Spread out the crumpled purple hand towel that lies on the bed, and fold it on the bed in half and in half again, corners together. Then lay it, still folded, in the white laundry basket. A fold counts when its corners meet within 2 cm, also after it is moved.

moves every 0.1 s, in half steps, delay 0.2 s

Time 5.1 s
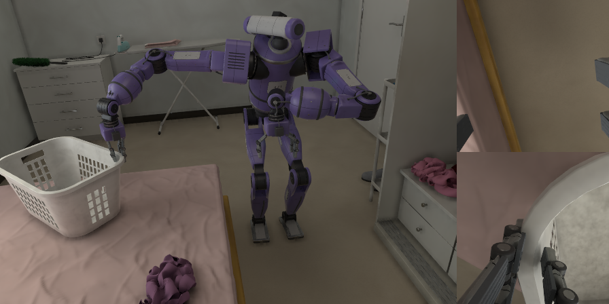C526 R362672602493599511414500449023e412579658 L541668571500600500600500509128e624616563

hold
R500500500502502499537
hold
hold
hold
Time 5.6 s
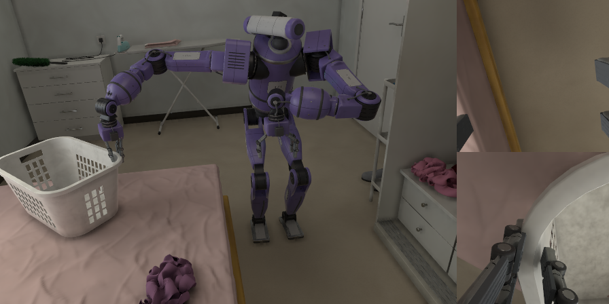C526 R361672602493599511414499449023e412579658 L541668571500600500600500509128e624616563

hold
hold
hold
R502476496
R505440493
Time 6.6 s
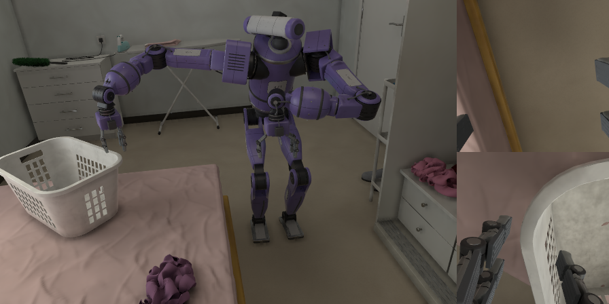C526 R364655597493599511414500448060e413572658 L540668571498600499600502506128e625616564

R541490435495482499500 L497498488494530522500
R541496435495482499500 L497498488494530522500
R542498434495482499500 L498500485494528522500
R542496434495484499500e499496466 L498500485494528522500
R542496434493484500500e500492468 L499500487494528522500
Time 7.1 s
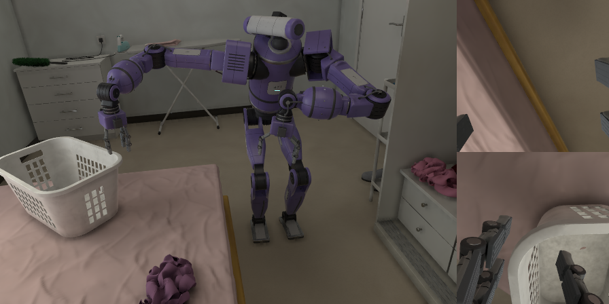C526 R374652580493600505424498435060e412572652 L540668567478597498595522479128e637617569

R541496435493482500500 L497498488495528524500
R542496436494482497500 L497498488495528524500
R542498434494484497500 L496500486494528522500
R541498432495484499500 L495500484494528522500
R542498434493482500500 L493500488494530522500
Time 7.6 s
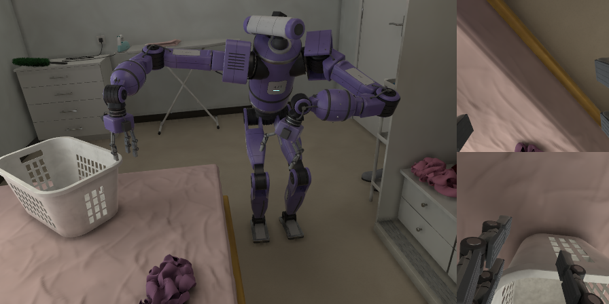C526 R386651562494600499435495424060e412571642 L539668564458591502579538453128e648618576

R542498436493482500500 L495500487494530522500
R542502436495484499500 L492500486490524522500
R539508436497484499500 L493500483483518522500
R541512435498484501500 L491500484478516522500
R541516439498484501500 L491500484475514524500
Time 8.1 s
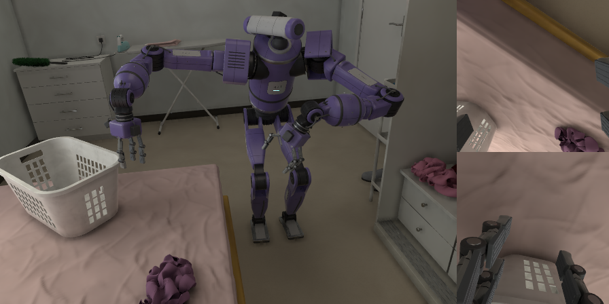C526 R397652544495600493448492415060e414570629 L537668560441581506556547432128e654621581

R541520439497484502500 L489502485474510522500e521514527
R541520439497486502500 L488502484474510522500
R541520439499486503500 L488500484474512522500
R541520439499484503500 L488502484474510522500
R541520439498484501500e533496434 L485502483474510522500
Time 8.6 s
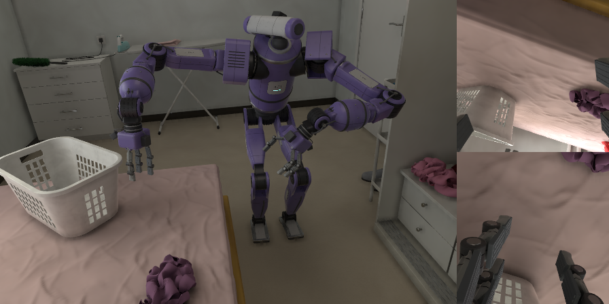C526 R408657527494599492461490409060e421565611 L534668555426567497537537415128e659626588

R539520440498486501500 L485502483475510524500
R541522439498486501500 L485500483473510525500
R542520436498484504500 L486500485472512523500
R541520439498484504500 L486502485474512522500
R540520437498484501500 L486502485474510522500
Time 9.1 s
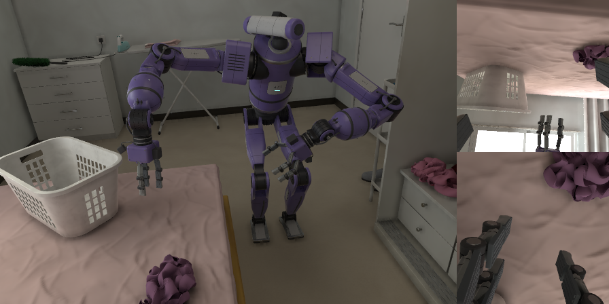C526 R420663511494599490475489404060e432565592 L530668551412547491521521404128e660632594

R540520437498484501500 L486502485474510522500
R541520439499486503500 L486502485472512523500
R529514455498490501500 L490502487478508518500
R514506480
R501500497 L498498501498500501500
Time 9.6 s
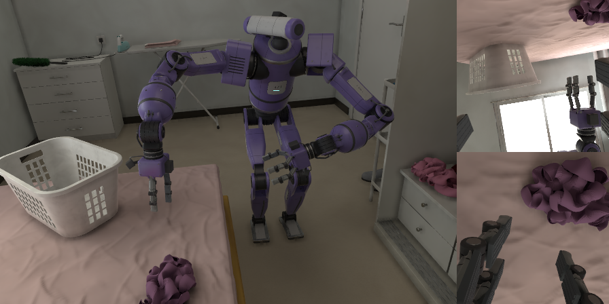C526 R430668495494599489488488401060e445571578 L527669547404526491509501400128e654647602

R499498503498500501500 L499498503
R498500501
hold
hold
hold
R499498498
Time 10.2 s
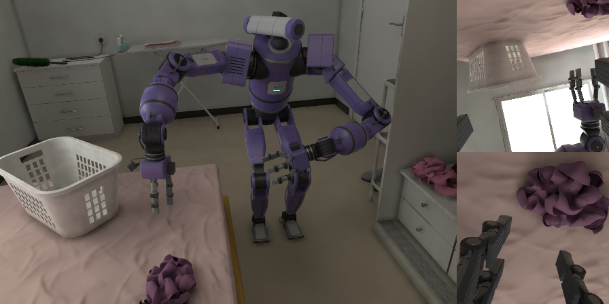C526 R430668495494599488488487402060e445571578 L527668547404526491509500400128e653647603

hold
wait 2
R500506500 L500504500e494514506
R500518500e497518499 L500516500e487542517
R498532501e493530500 L498532501e482566524
R498546501e492538498 L500546500e480578526
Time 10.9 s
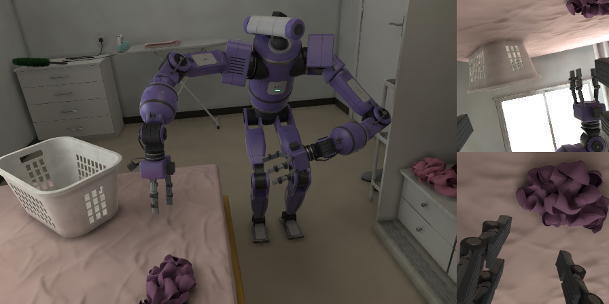C526 R430669494494599488488487402060e445573578 L527669547404526491509500400128e652651604

R500554500500500500500e494544494 L500554500e479580524
R500552500e494544494 L500552500e484572516
R500546500e493542495 L500548500e489564509
R500542500500500500500e490540499 L499542498501500502500e493558504
R500540500e490538499 L500540500e495556503
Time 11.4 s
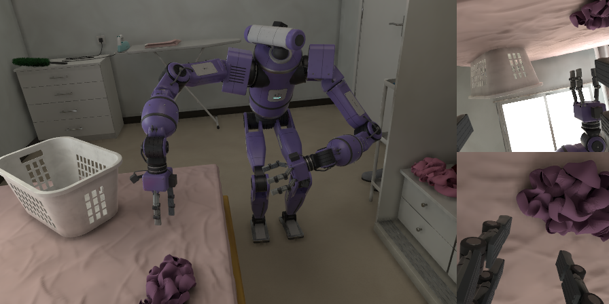C526 R430682494494599488488487401060e443584577 L527682547404526491509500400128e648671610

R500538500e490536499 L500538500e497554502
R500538500e490536499 L500538500e497554499
R500540500e490538499 L500540500e497556499
R500540500e488540500 L500540500e497556499
R500536500e488538503 L500536500e496556500
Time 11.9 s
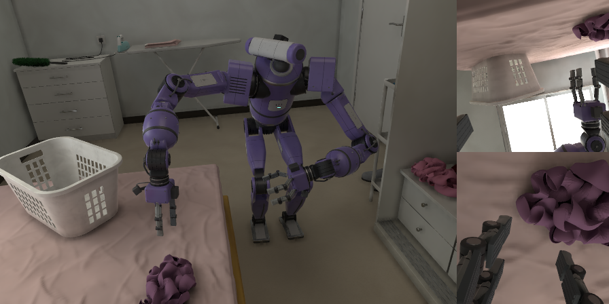C526 R430693495494599488488488401060e440594576 L527693547404525491509501400128e647686610

R498528501e486534504 L499528498499500498500e498552497
R500516500e487524505 L498518501e500542496
R500502500 L500504500e499522498
hold
hold
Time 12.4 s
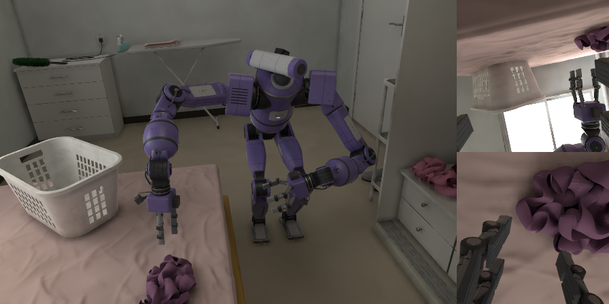C526 R430700494494599488489487401060e437602578 L526701547404526492509501400128e646698610

L500504500500500500500
hold
R501512497500502500506
R500542488504512495500
R499568482508520493500
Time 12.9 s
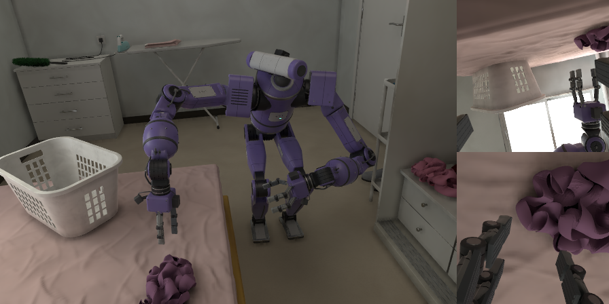C526 R430700494494599488488487401060e438602577 L527701547404526491509500400128e646698610

R500574484507518496500
R499564491503512498500
R500552496
R499548498
R502546499
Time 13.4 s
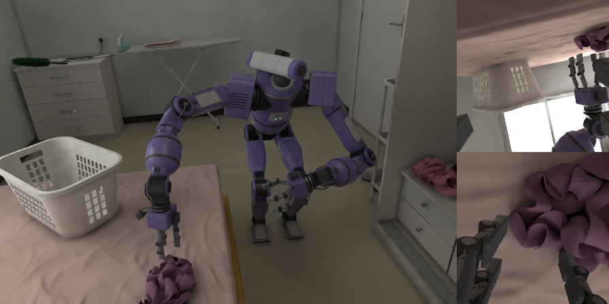C526 R430717491497600494475493403066e447614566 L527701547404526491509500400128e646698610

R500540500500500500500
R500522500
hold
hold
hold
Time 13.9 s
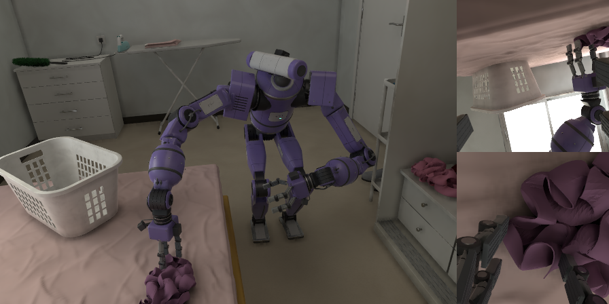C526 R430726491497600494475493403066e449620564 L527701547404526491509500400128e646698610

hold
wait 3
R500504500
R500508500
R502510499
R502512499
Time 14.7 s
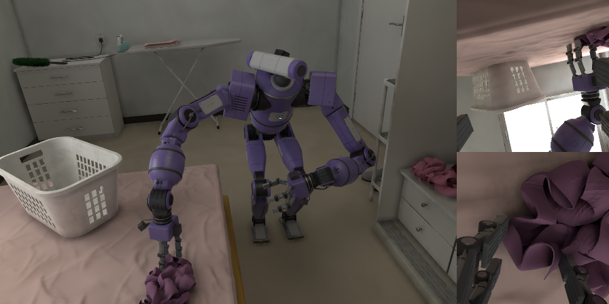C526 R430726491497600494475493403066e449620564 L527701547404526491509500400128e646698610

R501512502
R499512503
R500512500
R500514500
R500500500
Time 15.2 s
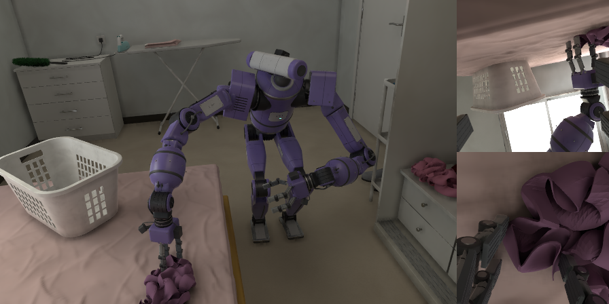C526 R430729491497600494475493403066e450622564 L527701547404526491509500400128e646698610

hold
hold
hold
hold
hold
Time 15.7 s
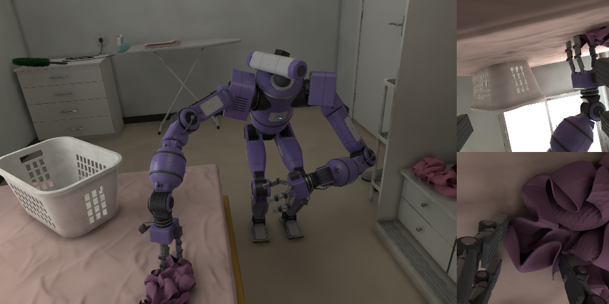C526 R430729491497600494475493403066e450622564 L527701547404526491509500400128e646698610

R499498498500500500490
R499496498500500500490
R500496500500500500490
hold
R500500500
R500500500500500500490
R500500500500500500490
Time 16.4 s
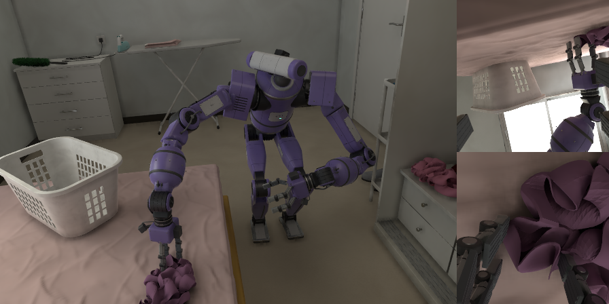C526 R430728491497600493475493403056e450621564 L527701547404526491509500400128e646698610

R500500500500500500490
R500502500500500500490
R500502500500500500490
R500500500500500500490
R500500500500500500490
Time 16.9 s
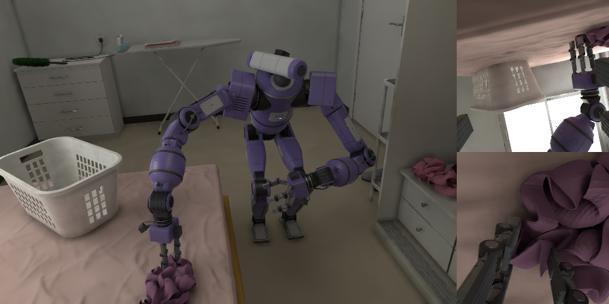C526 R430728491497600493475493403034e450621564 L527701547404526491509500400128e646698610

R500500500500500500490
R500500500500500500490
R500500500500500500491
R500502500500500500493
hold
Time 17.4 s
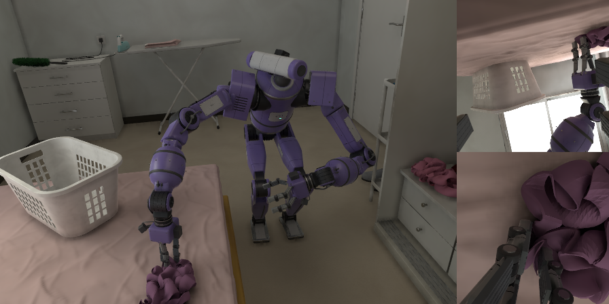C526 R430728491497600493475493403011e450621564 L527701547404526491509500400128e646698610

R501502502
hold
hold
R500502500502500499490
hold
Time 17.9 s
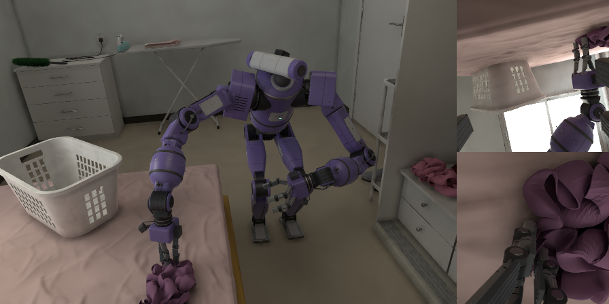C526 R430728491497600493475492403006e450621564 L527701547404526491509500400128e646698610

hold
R501496502
R502470508
R505440516
R508424518
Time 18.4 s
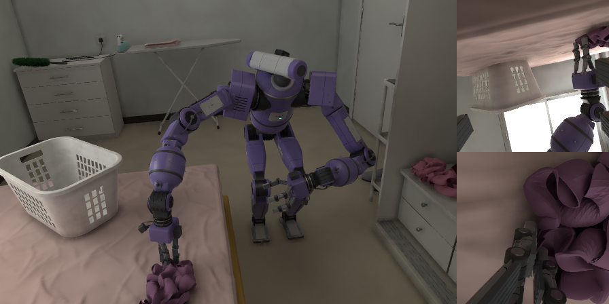C526 R430727491497600494475493403005e449619565 L527701547404526491509500400128e646698610

R509426520
R511428526
R517428537502498499500
R524430549502494499500
R530434559503492498500
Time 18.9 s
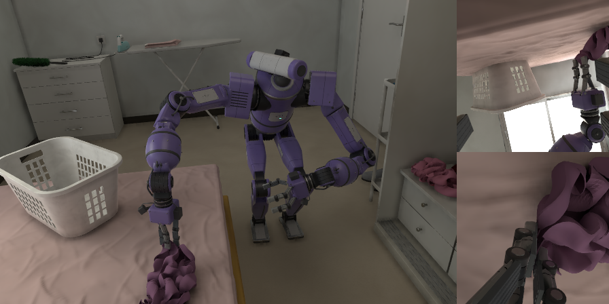C526 R433707497497600493475493403004e438603576 L527701547404526491509500400128e646698610

R532434567506490499500
R534434570506490499500
R534434570505490497500
R532436571507490496500
R534436570508490498500
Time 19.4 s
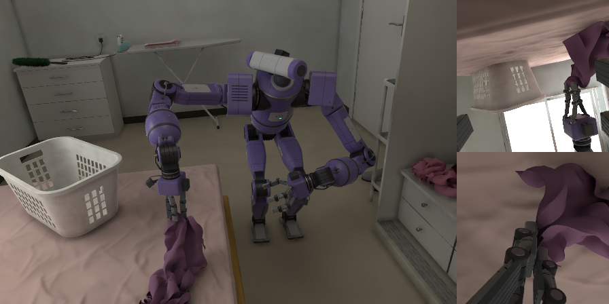C526 R441689515498600495483495402004e424601597 L527701547404526491509500400128e646698610

R533436569506490499500
R530442563505490497500
R527448558503492498500
R526454552504492500500
R523458547504490500500e492508526
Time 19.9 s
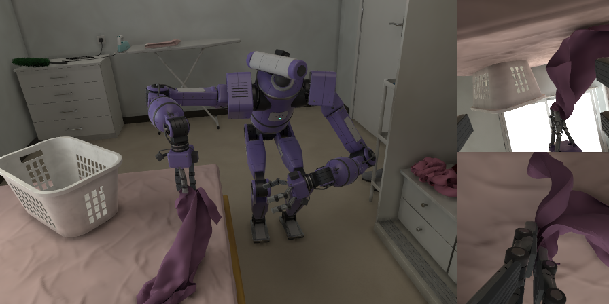C526 R450672533500600498492498400004e416609612 L527701547404526491509500400128e646698610

R522462545503490498500
R521464543502492499500
R513478527
hold
R500500500
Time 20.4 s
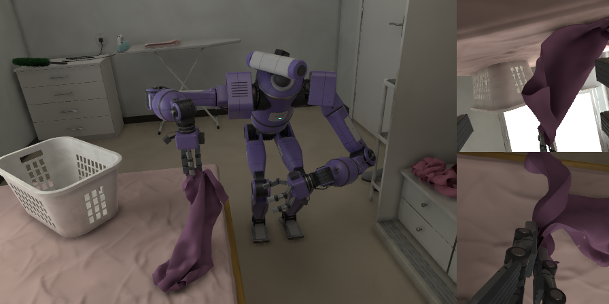C526 R456662545500600499499499400004e414613618 L527701547404526491509500400128e646698610

hold
R500500500500498500500
hold
hold
hold
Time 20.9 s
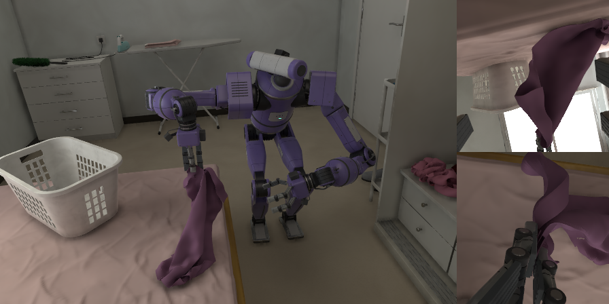C526 R456662545500600500500500400004e414613618 L527701547404526491509500400128e646698610

hold
hold
hold
hold
hold
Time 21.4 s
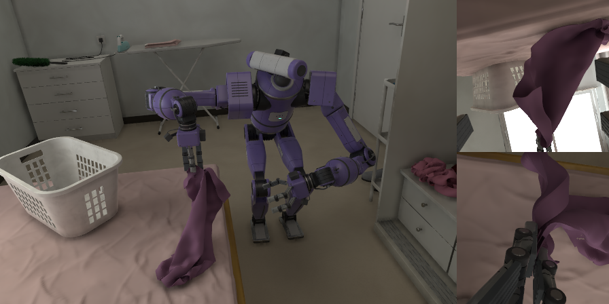C526 R456662545500600500500500400004e414613618 L527701547404526491509500400128e646698610

hold
hold
hold
hold
hold
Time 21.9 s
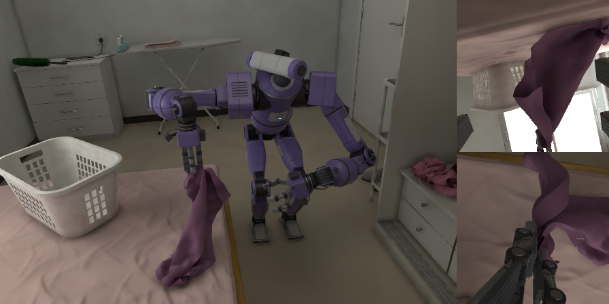C526 R456662545500600500500500400004e414613618 L527701547404526491509500400128e646698610

hold
hold
hold
hold
hold
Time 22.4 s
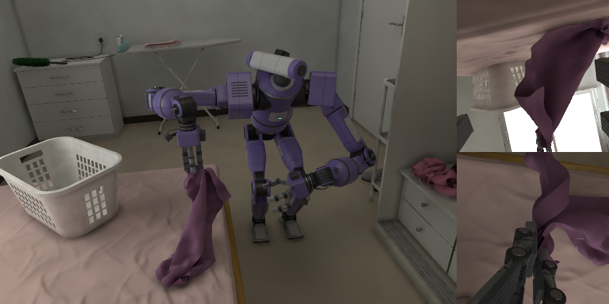C526 R456662545500600500500500400004e414613618 L527701547404526491509500400128e646698610

hold
hold
hold
hold
hold
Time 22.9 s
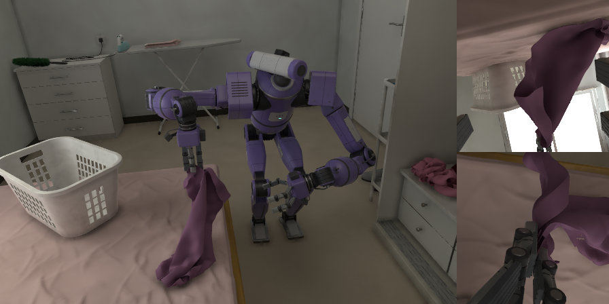C526 R456662545500600500500500400004e414613618 L527701547404526491509500400128e646698610

R500494493500484500500 L492500498500504504460
R501488486500470500500 L484500493501506509460
R502488483500464500500 L481502491501508509460
R503490485500464500500 L480502493501508509500
R503488485500464500500 L480500493499508510500
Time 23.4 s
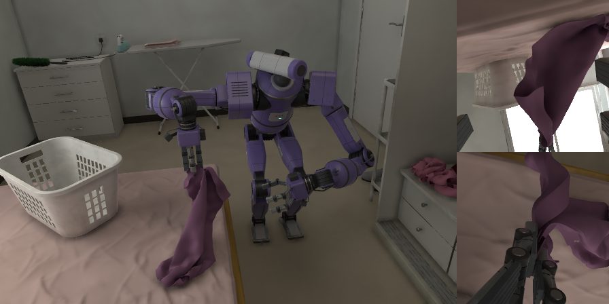C526 R456660543500600500515500401004e415611616 L524701546403522494506501400128e642700608

R502488483500464500500 L482500492499508510465
R500488484500464500500 L482502492501506509500
R500488484500464500500 L482502492501506509500
R503488485498464501500 L482500492500508512500
R502490483498464501500 L482500492499508510500
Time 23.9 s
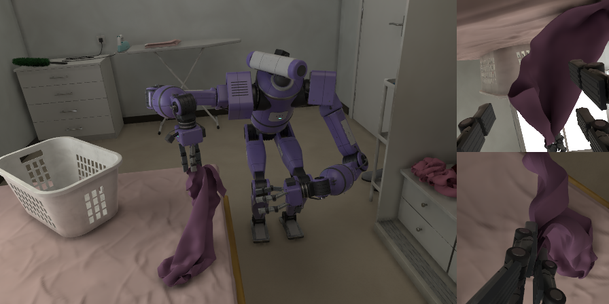C526 R456657539500600500547500412004e417609611 L519701544401513502498501400085e634702606

R502488483500464500500 L480500493501506509500
R501488486500464500500 L482500492501506509500
R501488486500464500500 L482502492501508509500
R503490485500466500500 L483502494501508509500
R501494490500480500500 L488500495
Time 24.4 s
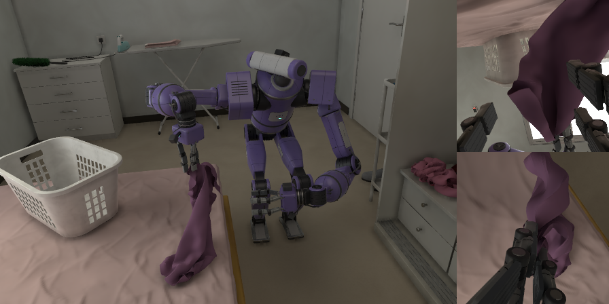C526 R457654535500600500574500433004e418606608 L514701542400504509491500400085e625704603

hold
L500500500500500500500
hold
R500500500500498500500
hold
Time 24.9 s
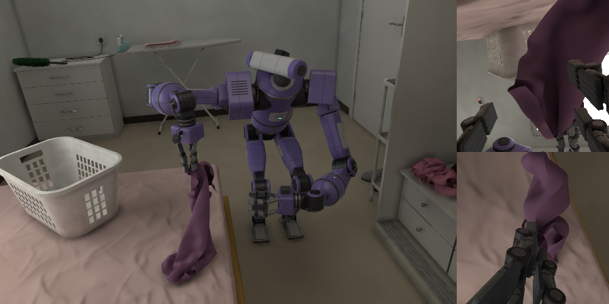C526 R457653533500600500582500442004e419605607 L512702541401500512488500401085e623704602

hold
hold
hold
hold
hold
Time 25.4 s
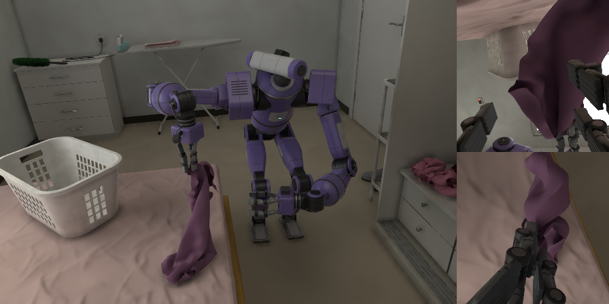C526 R457653533500600500582500443004e419605607 L512702541401500512488500401085e623704602

hold
hold
hold
hold
hold
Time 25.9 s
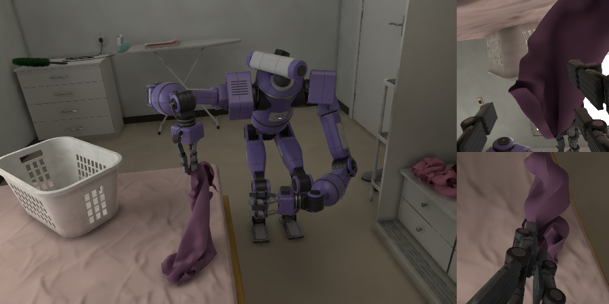C526 R457653533500600500582500443004e419605607 L512702541401500512488500401085e623704602

hold
hold
hold
R502498499 L498498501501502502466
R504490500 L489488502509512504500
R507484500 L478478501520522507500
